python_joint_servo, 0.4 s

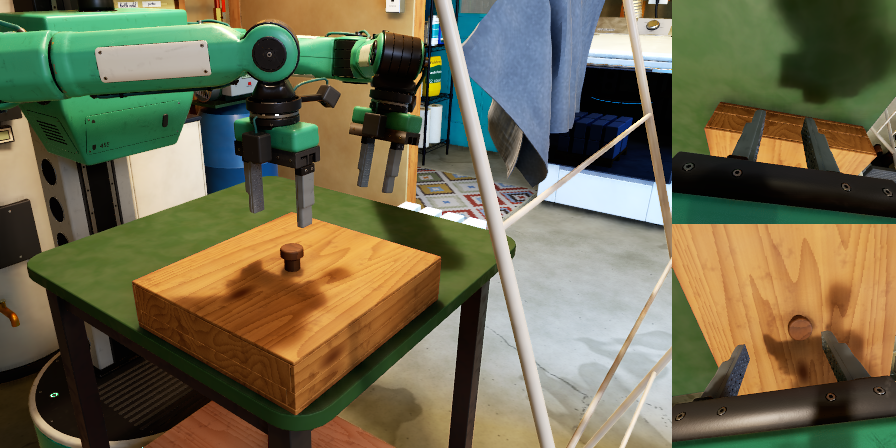R joints 98 25 -93 67 -84 93 -48, 732 -170 153, 1 0 -100, 100 0 1, 79. L joints 89 21 -81 68 96 -87 -43, 722 72 125, -1 -26 -97, 100 1 -1, 40. Torso joints 548. Base. Camera 1243 -689 435, -58 72 -39, 78 62 -1
right.servo_j([1.719, 0.443, -1.629, 1.177, -1.459, 1.616, -0.834])
right.gripper.move(0.079)
left.servo_j([1.546, 0.372, -1.407, 1.187, 1.671, -1.517, -0.746])
left.gripper.move(0.040)
torso.move(0.548)
base.move(0.000, 0.000, 0.000)

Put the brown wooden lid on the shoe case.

right.servo_j([1.766, 0.524, -1.604, 1.365, -1.427, 1.660, -0.722])
left.servo_j([1.546, 0.371, -1.408, 1.185, 1.671, -1.517, -0.748])
